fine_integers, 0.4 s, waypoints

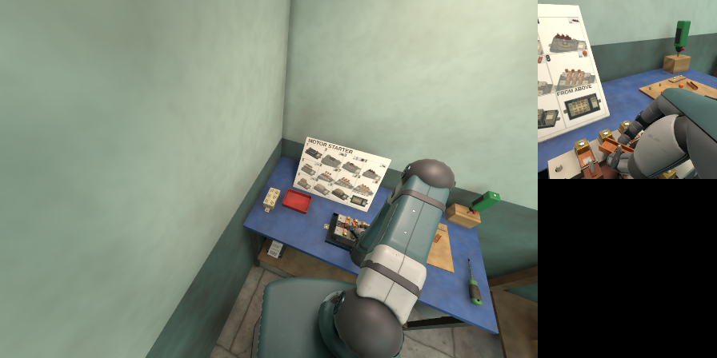R 454 -183 98, 63 20 -75, 35 -94 4, 5, tips 16 32 124, 16 60 126, 6 44 68. Base. Camera 16 180 956, 62 6 -78, 9 -100 0
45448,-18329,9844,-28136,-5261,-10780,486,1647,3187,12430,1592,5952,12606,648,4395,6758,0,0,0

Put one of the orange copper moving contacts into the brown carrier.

45406,-18349,9677,-28109,-5224,-10694,0,1687,3502,12327,1627,5538,12486,643,4404,6688,1,-1,7
